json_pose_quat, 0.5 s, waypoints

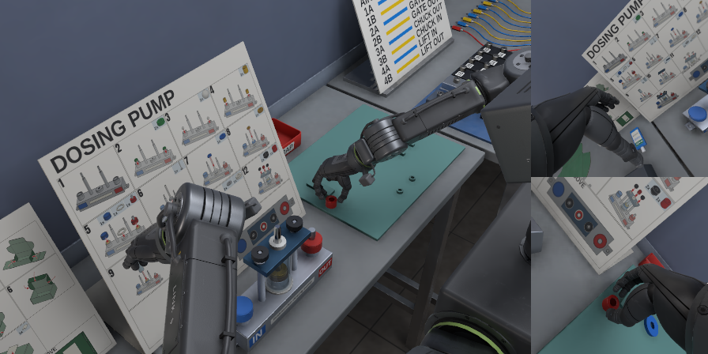R 516 -225 37, 0 0 -100, 97 25 0, 28, tips 13 19 104, 20 60 105, 5 59 105, -8 35 48, -19 35 43. L 438 277 302, 0 0 -100, -100 0 0, 81, tips 13 10 103, 18 -89 104, 3 -90 105, -11 -90 102, -24 -88 86. Base. Camera -7 587 934, 50 -56 -66, -76 -65 -2
{"right": {"position": [0.516, -0.225, 0.037], "rotation": [0.001, -0.613, -0.790, -0.002], "gripper": 0.028, "thumb": [0.013, 0.019, 0.104], "index": [0.020, 0.060, 0.105], "middle": [0.005, 0.059, 0.105], "ring": [-0.008, 0.035, 0.048], "little": [-0.019, 0.035, 0.043]}, "left": {"position": [0.438, 0.277, 0.302], "rotation": [0.001, 0.707, -0.707, 0.000], "gripper": 0.081, "thumb": [0.013, 0.010, 0.103], "index": [0.018, -0.089, 0.104], "middle": [0.003, -0.090, 0.105], "ring": [-0.011, -0.090, 0.102], "little": [-0.024, -0.088, 0.086]}, "base": [0.000, 0.000, 0.000]}

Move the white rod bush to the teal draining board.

{"right": {"position": [0.482, -0.087, 0.172], "gripper": 0.052, "thumb": [0.013, 0.007, 0.104], "index": [0.020, 0.071, 0.105], "middle": [0.005, 0.072, 0.105], "ring": [-0.008, 0.034, 0.054], "little": [-0.018, 0.033, 0.049]}}
